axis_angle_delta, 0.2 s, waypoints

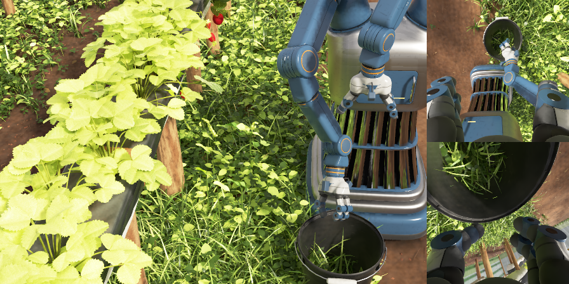R 475 -162 363, 62 -5 -78, 56 72 40, 40, tips 0 -32 116, 15 31 117, -15 31 117. L 439 -87 744, 0 0 -100, 0 -100 0, 115, tips 0 72 116, 15 -71 117, -15 -71 117. Camera 1738 -266 1621, -78 -16 -61, -15 99 -7

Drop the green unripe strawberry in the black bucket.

right position: -1.8 -1.4 4.3; rotation: -0.43 -0.49 -0.76 4.7; gripper: 3.3; thumb: 0.0 0.3 0.0; index: 0.0 -0.4 0.0; middle: 0.0 -0.4 0.0
left position: 0.0 0.0 0.0
